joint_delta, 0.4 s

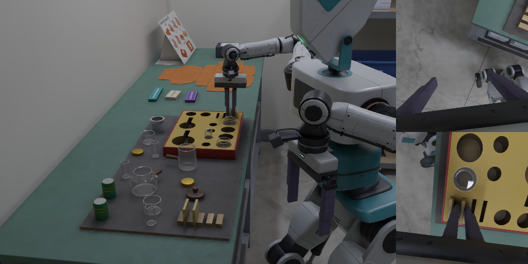R joints 77 126 -78 121 -83 87 -67, 185 -549 65, 0 0 -100, 88 -47 0, 14. L joints 138 73 -116 112 -70 104 -142, 366 369 189, 0 0 -100, 0 -100 0, 128. Torso joints 271. Base. Camera 863 1138 802, -27 -87 -41, -95 31 -3

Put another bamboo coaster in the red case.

R506490570502533564520500 L501499501498501501500500 T499 B500500500
